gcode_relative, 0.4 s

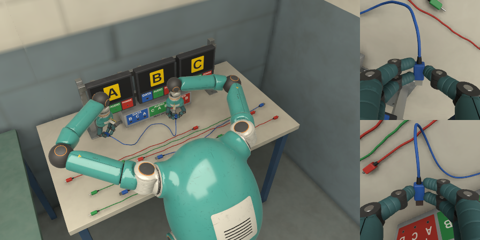R 489 -108 910, 10 -6 -99, 49 87 0, 10, tips 0 -15 145, 12 12 146, -12 12 146. L 494 267 961, 11 3 -99, -46 89 -2, 10, tips 0 12 145, 12 -15 146, -12 -15 146. Base. Camera -609 439 2087, 63 -33 -70, -48 -88 -2

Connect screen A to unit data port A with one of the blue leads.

T1 G91 G1 X32.5 Y94.9 Z-12.9 A0.3 B0.3 C21.7 S0.0
T2 G91 G1 X27.1 Y-16.9 Z25.6 A-0.2 B-0.2 C-20.9 S0.0
